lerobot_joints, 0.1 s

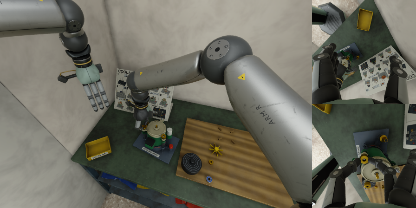R joints 105 -10 -131 72 -51 28 -154, 566 58 1030, -1 1 -100, 86 -51 -1, 17, tips 0 -17 144, 23 103 129, 0 18 147, -23 102 129. L joints 125 31 -126 88 -76 30 -9, 587 246 1225, -1 0 -100, 87 49 -1, 126, tips 0 76 145, 23 -74 147, 0 -74 147, -23 -74 147. Torso joints 891. Base. Head -1 45. Camera 138 1 1620, 70 -1 -71, -2 -100 0
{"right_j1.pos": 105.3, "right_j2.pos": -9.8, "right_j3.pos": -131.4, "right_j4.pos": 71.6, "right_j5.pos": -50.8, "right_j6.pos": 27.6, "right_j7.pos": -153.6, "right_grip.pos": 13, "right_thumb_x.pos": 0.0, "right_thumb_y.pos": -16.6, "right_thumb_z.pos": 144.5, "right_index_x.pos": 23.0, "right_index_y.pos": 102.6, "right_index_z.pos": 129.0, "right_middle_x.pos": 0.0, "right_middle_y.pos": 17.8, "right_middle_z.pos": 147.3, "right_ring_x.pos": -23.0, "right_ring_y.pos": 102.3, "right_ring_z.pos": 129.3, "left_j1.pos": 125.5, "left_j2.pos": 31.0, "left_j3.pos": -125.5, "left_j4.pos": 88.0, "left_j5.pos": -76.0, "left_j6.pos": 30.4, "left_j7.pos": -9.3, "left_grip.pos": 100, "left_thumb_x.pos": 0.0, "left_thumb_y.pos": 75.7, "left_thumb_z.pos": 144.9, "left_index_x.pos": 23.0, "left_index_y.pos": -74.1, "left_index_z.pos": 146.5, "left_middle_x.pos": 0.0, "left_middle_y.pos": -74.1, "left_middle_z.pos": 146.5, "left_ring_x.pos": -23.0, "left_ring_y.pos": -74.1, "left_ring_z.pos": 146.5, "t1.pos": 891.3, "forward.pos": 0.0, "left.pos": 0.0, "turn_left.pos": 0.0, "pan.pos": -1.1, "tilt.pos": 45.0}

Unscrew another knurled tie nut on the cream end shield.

{"right_j1.pos": 106.1, "right_j2.pos": -9.8, "right_j3.pos": -131.3, "right_j4.pos": 72.2, "right_j5.pos": -50.8, "right_j6.pos": 28.0, "right_j7.pos": -154.3, "right_grip.pos": 4, "right_thumb_x.pos": 0.0, "right_thumb_y.pos": -13.2, "right_thumb_z.pos": 143.7, "right_index_x.pos": 23.0, "right_index_y.pos": 102.9, "right_index_z.pos": 128.8, "right_middle_x.pos": 0.0, "right_middle_y.pos": 10.5, "right_middle_z.pos": 145.3, "right_ring_x.pos": -23.0, "right_ring_y.pos": 102.4, "right_ring_z.pos": 129.5, "left_j1.pos": 125.5, "left_j2.pos": 31.0, "left_j3.pos": -125.5, "left_j4.pos": 88.1, "left_j5.pos": -76.0, "left_j6.pos": 30.4, "left_j7.pos": -9.3, "left_grip.pos": 100, "left_thumb_x.pos": 0.0, "left_thumb_y.pos": 75.7, "left_thumb_z.pos": 144.9, "left_index_x.pos": 23.0, "left_index_y.pos": -74.1, "left_index_z.pos": 146.5, "left_middle_x.pos": 0.0, "left_middle_y.pos": -74.1, "left_middle_z.pos": 146.5, "left_ring_x.pos": -23.0, "left_ring_y.pos": -74.1, "left_ring_z.pos": 146.5, "t1.pos": 891.2, "forward.pos": 0.0, "left.pos": 0.1, "turn_left.pos": 0.0, "pan.pos": -1.0, "tilt.pos": 45.1}
